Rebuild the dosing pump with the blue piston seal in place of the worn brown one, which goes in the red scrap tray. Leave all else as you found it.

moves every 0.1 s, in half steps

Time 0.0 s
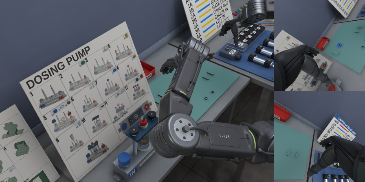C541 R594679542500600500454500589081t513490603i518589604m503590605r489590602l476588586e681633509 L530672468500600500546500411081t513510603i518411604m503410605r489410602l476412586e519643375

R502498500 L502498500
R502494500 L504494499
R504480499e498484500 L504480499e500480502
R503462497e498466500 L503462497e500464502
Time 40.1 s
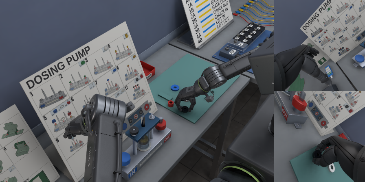C541 R543724482500600500403500525023t513521605i521556605m506557605r491536547l482535543e635654491 L464656383500600500576500436081t513510603i518411604m503410605r489410602l476412586e488627294

Rt500499500i500501500m500501500
R502498500t500499500i500502500m500502500
R502482500t500499500i500502500m500502499
R499462496t500498500i500503500m500503500
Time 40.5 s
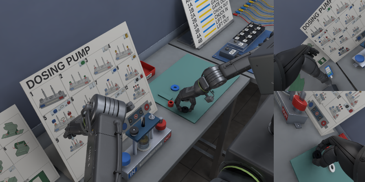C541 R543724482500600500403500525027t513519605i521558605m506559605r491535547l482535543e636654491 L464656383500600500576500436081t513510603i518411604m503410605r489410602l476412586e488627294

R488434484t500492500i500509500m500508500r500500502l500499503
R477414468t500493500r500499503
R458406448r500499506l500498505
R444408430i499503500r500499505l500500503e431448513
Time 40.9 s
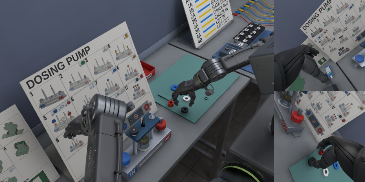C541 R540712478500600500403500525042t513512605i521566606m506567606r491534550l481534546e634651491 L464656383500600500576500436081t513510603i518411604m503410605r489410602l476412586e488627294

R434412422
R433414416r500499502l501500501
R433414414r500500502l501500501
R433414414
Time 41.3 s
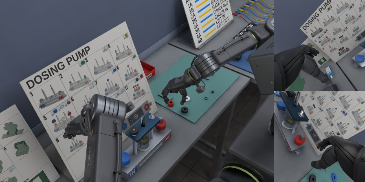C541 R528697464500600500403500525043t513511605i520567606m506567605r492533554l482534548e618641493 L463656383500600500577500436081t513510603i518411604m503410605r489410602l476412586e488627294

R433416414l500500501e395434479
R431416415e398432471
R431418415e400434462
R430424411e401440456
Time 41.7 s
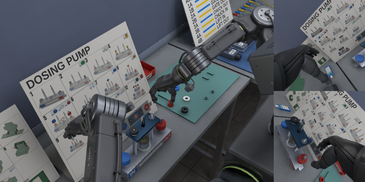C541 R516683450500600500403500525043t513511605i520567606m506567606r492534555l482534549e600629488 L463656383500600500577500436081t513510603i518411604m503410605r489410602l476412586e488627294

R425446406e393452447
R422470400l500500501e385466441
R420502401e382484437
R422526404e386500436
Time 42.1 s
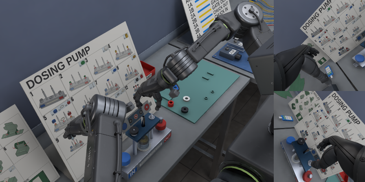C541 R502676434501600500403501525043t513511605i520567606m506567605r492534555l482534550e581622479 L463656383500600500577500436081t513510603i518411604m503410605r489410602l476412586e488627294

R434542418l501499500e402514443
R450550437e423522455
R471550461
R488548482
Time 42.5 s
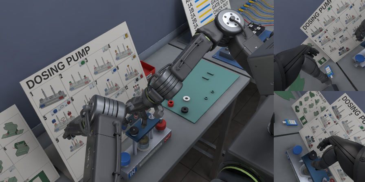C541 R492684422501600500403501525043t513511605i520567606m506567605r492534555l482533550e566624470 L463656383500600500577500436081t513510603i518411604m503410605r489410602l476412586e488626294

R499534496
hold
hold
hold
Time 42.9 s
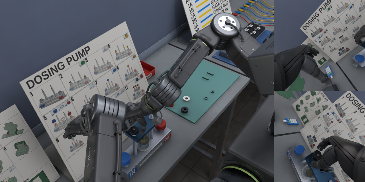C541 R492688421500600500403500525043t513511605i520567606m506567605r492534555l482533550e565627470 L463656383500600500576500436081t513510603i518411604m503410605r489410602l476412586e488627294

hold
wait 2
R505498503
hold
hold
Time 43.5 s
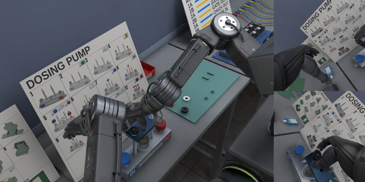C541 R492688421500600500403500525043t513511605i520567606m506567605r492534555l482533550e565627471 L463656383500600500576500436081t513510603i518411604m503410605r489410602l476412586e488627294

hold
hold
R495500503499500496500
R485500507498500492500
R480500523
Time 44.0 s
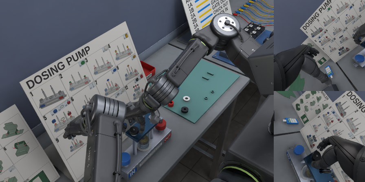C541 R490688422503600499403503525043t513511605i520567606m506567605r492534555l482533550e564627470 L463656383500600500576500436081t513510603i518411604m503410605r489410602l476412586e488627294

R480498533
R473498534
R460498525500500500500t499505500
R451498502t499508500e473506477
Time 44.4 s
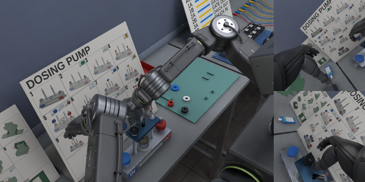C541 R485688427504600499403504525049t510505604i520567606m506567605r492534555l482533550e564629471 L464656383500600500576500436081t513510603i518411604m503410605r489410602l476412586e488627294

R455498479t502510500
R475498460t505510500
R500498451t507507500
R528498459
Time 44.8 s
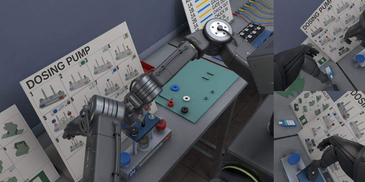C541 R481688421504600499403504525039t513516604i520567606m506567605r492534555l482533550e559629466 L463656383500600500577500436081t513510603i518411604m503410605r489410602l476412586e488627294

R546496478t501498500
R552498503t499496500
R548498523t497493500
R529500541t495491501e531496528
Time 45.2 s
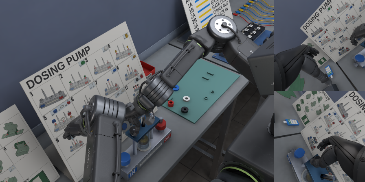C541 R488688420504600499403504525042t519513604i520567606m506567605r492534555l482533550e562628468 L463656383500600500577500436081t513510603i518411604m503410605r489410602l476412586e488626294

R506500550t492493500
R479498543t491498500
R459498527t492503499
R453498500t496505500
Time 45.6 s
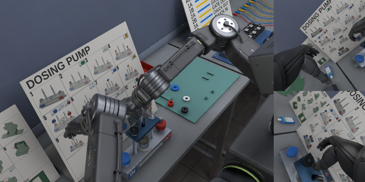C541 R485688427504600499403504525048t508507604i520567606m506567605r492534555l482533550e564628470 L463656384500600500576500436081t513510603i518411604m503410605r489410602l476412586e488626294

R458498476t499505500
R480498461t502504500
R503498456t505503500
R529498461t509501501e498488490
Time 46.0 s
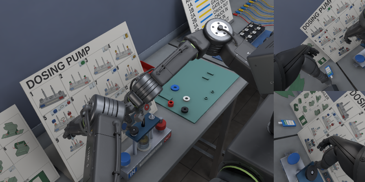C541 R481688422504600499403504525037t506517603i520567606m506567605r492534555l482533550e559629466 L463656383500600500576500436081t513510603i518411604m503410605r489410602l476412586e488627294

R546498474t509497501e511484502
R554500497t508492501e524486517
R551500520t504488501
R533500540t498487501
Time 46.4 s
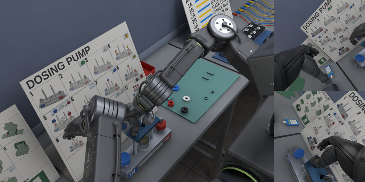C541 R488688420504600499403504525040t521514604i520567606m506567606r492534555l482533550e562627468 L463656383500600500577500436081t513510603i518411604m503410605r489410602l476412586e488626294

R508500549t494489501
R480500543t492494500
R461500527t491500500
R453498502t493506500
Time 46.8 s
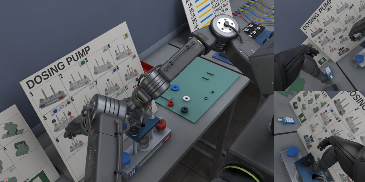C541 R485688427504600499403504525054t510500604i520567606m506567605r492534555l482533550e564628470 L464656383500600500576500436081t513510603i518411604m503410605r489410602l476412586e488626294

R457498480t496510500
R476498462t502512501
R500498453t507511501e480492474
R528498457t512508501e495486487
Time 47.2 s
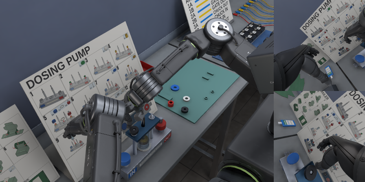C541 R481687422504600499403504524037t504517603i520567606m506567605r492534555l482533550e559629466 L463656384500600500576500436081t513510603i518411604m503410605r489410602l476412586e488627294

R547500470t514502501e511484502
R554500497t511495501
R552500522t506490502
R533500542t501488501
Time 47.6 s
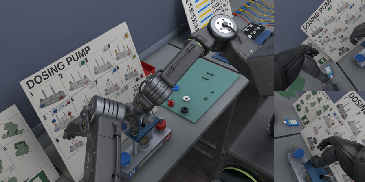C541 R488687421504600499403504525036t521518604i520567606m506567605r492534555l482533550e562627468 L463656383500600500577500436081t513510603i518411604m503410605r489410602l476412586e488627294

R508500549t496488501
R480500541t494492500
R461500527t493499500
R452500504t491507500
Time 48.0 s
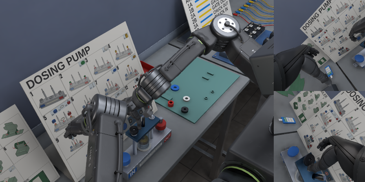C541 R486687427504600499403504525057t514498604i520567606m506567605r492534555l482533550e564628470 L464656383500600500576500436081t513510603i518411604m503410605r489410602l476412586e488626294

R453498481t493513500
R471500461t500515500e471498467
R496498452t505513500e480490474
R528498457t511510501e496486489
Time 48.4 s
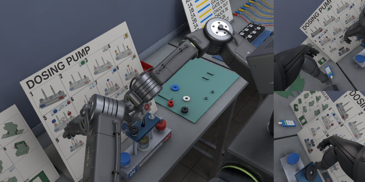C541 R480687422504600499403504524038t507517603i520567606m506567605r492534555l482533550e559629466 L463656383500600500576500436081t513510603i518411604m503410605r489410602l476412586e488627294

R547498472t511503501e511486504
R555498499t507498501
R550500522t504493501
R531500540t499489502
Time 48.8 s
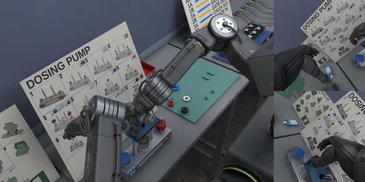C541 R488687420504600499403504525035t522519604i520567606m506567605r492534555l482533550e562626468 L463656383500600500577500436081t513510603i518411604m503410605r489410602l476412586e488626294

R508500549t494489501
R481500545t490492501
R460500531t488499500
R450500506t490506500
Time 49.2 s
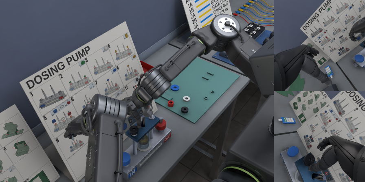C541 R486687427504600499403504525055t511500604i520567606m506567605r492534555l482533550e564628470 L464656384500600500576500436081t513510603i518411604m503410605r489410602l476412586e488626294

R453498481t494512500
R473498461t500513500e471498469
R498498453t505512500e480490474
R528498459t509507500
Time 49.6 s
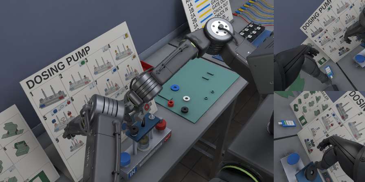C541 R481687422504600499403504525037t506517603i520567606m506567605r492534555l482533550e559628466 L463656383500600500576500436081t513510603i518411604m503410605r489410602l476412586e488627294

R548498474t510501501
R553498499t507496501
R550500522t504490502
R531500540t499487502
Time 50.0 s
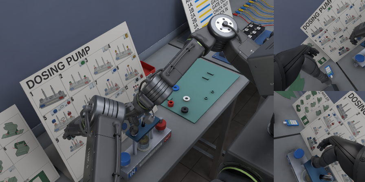C541 R488687420504600499403504525035t522520604i520567606m506567605r492534555l482533550e562626468 L463656383500600500577500436081t513510603i518411604m503410605r489410602l476412586e488626294

R508500549t494487501
R481502545t492490501
R460502531t490499500
R451502502t494503500
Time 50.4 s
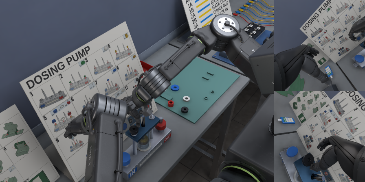C541 R485687428504600499403504525051t511504604i520567606m506567606r492534555l482533550e564628470 L464656384500600500576500436081t513510603i518411604m503410605r489410602l476412586e488626294

R456498477t497506500e467504468
R477498460t501506500e471496467
R502498453t505504500
R529498455t506501500
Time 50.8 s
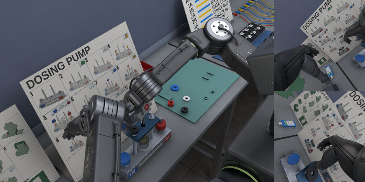C541 R481687421504600499403504525039t510515604i520567606m506567605r492534555l482533550e559628465 L463656383500600500577500436081t513510603i518411604m503410605r489410602l476412586e488627294

R548498465t505498501
R554498497t502495501
R550498524
R539498529501500504500t500497500
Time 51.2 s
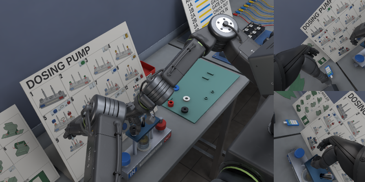C541 R489687420503600499403503525044t514511605i520567606m506567605r492534555l482533550e562626468 L464656383500600500576500436081t513510603i518411604m503410605r489410602l476412586e488626294

R530496516502500508500
R521496502
R516496497t499501500e509490502
hold
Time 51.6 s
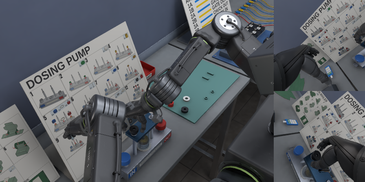C541 R492686421500600500403500525044t513510605i520567606m506567605r492534555l482533550e565626470 L463656383500600500576500436081t513510603i518411604m503410605r489410602l476412586e488627294

hold
hold
hold
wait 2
R502500500t500505500i500495500m500495500
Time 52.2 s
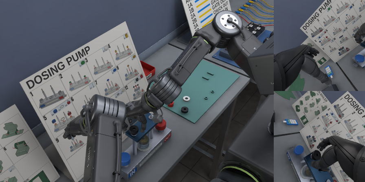C541 R492686421500600500403500525043t513511605i520567606m506567606r492534555l482533550e566625470 L463656383500600500576500436081t513510603i518411604m503410605r489410602l476412586e488627294

R502502500
Rt500505500i500495500m500495500
R504502499t500505500i500494500m500494500
Rt500504500i500494500m500494500
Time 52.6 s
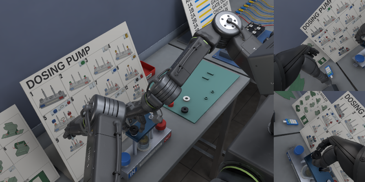C541 R492687421500600500403500525030t513517605i520560606m506560606r492534555l482533550e565625470 L463656383500600500576500436081t513510603i518411604m503410605r489410602l476412586e488627294

Rt500505500i500494500m500494500
Rt499505500i500494500m500494500
Rt499500500i500494500m500499500
Rt500504499i500498499m500497499
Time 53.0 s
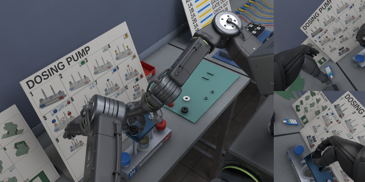C541 R492687421500600500403500525025t513518605i520556606m506557606r492534555l482533550e565625470 L463656383500600500576500436081t513510603i518411604m503410605r489410602l476412586e488626294

Rt501510497i499496498m499495497r500500499l500500499
Rt502516496i499494498m499492497r500500497l500500498
Rt501512498i499495499m499494498
Rt501511498l501500498
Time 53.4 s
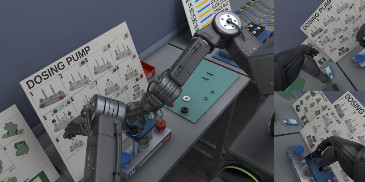C541 R492687421500600500403500525023t513520605i520556606m505557605r492534553l482533548e565625470 L463656383500600500576500436081t513510603i518411604m503410605r489410602l476412586e488626294

Ri499494498m500494498r500500498l501501498
Rr500500498
R502496502
R502484502r500500498l500500498
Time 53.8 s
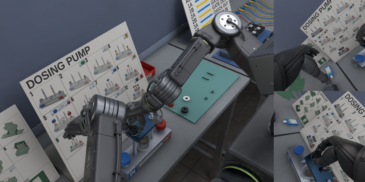C541 R492687421500600500403500525023t513520605i520556605m505556605r492534551l483534546e565625470 L463656383500600500576500436081t513510603i518411604m503410605r489410602l476412586e488627294

R504468501
R510444508
R520426518t500511497r500501498l500500498
R540428545
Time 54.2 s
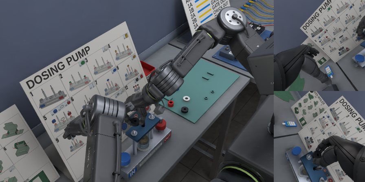C541 R493677423500600500403500525023t513520605i520556605m505556605r492534549l482533544e569622471 L463656383500600500576500436081t513510603i518411604m503410605r489410602l476412586e488627294

R562442569e586480547
R579462592e605494560
R587480602t501513497i499494499m500493498r500501499l500501500e616508563
R589502604t501515496i499493498e618528563
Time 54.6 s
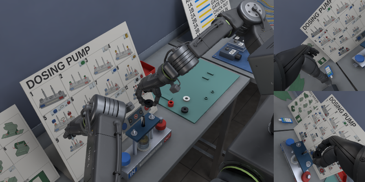C541 R506671438499600500403500525023t513520604i520555605m505556605r492535548l482534543e585620480 L463656383500600500576500436081t513510603i518411604m503410605r489410602l476412586e488627294

R589522604t501516496m500492497e621540558
R587546600l500501500e617552551
R583562595
R578576590
